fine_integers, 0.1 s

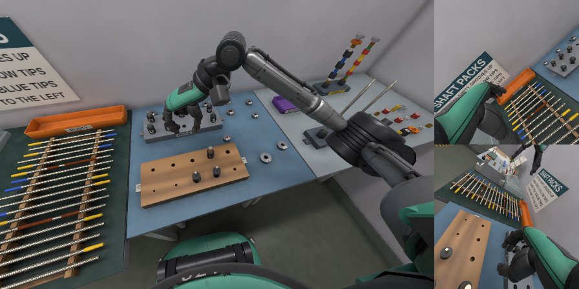R 447 11 117, -1 2 -100, 20 98 1, 32, tips 15 23 124, 24 71 126, 6 71 125, -10 41 63, -21 39 59. L 408 385 247, 0 0 -100, -100 0 0, 96, tips 15 12 123, 21 -106 124, 4 -106 125, -13 -107 122, -28 -104 102. Camera 165 -15 421, 57 -14 -81, -18 -98 4
44744,1092,11675,-3186,-31091,-256,3246,1490,2309,12443,2370,7051,12551,602,7060,12480,-999,4058,6332,-2123,3916,5883,40833,38476,24664,22222,-22205,2,9600,1506,1200,12308,2111,-10565,12424,396,-10619,12530,-1255,-10691,12154,-2815,-10440,10220

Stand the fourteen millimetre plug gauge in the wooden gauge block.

50315,1705,11635,-4812,-30990,-203,3247,1469,2332,12444,2367,7058,12549,600,7067,12476,-1000,4060,6530,-2082,3945,5966,40840,38498,24660,22217,-22200,10,9600,1503,1197,12309,2112,-10564,12425,394,-10617,12530,-1257,-10692,12154,-2816,-10439,10221
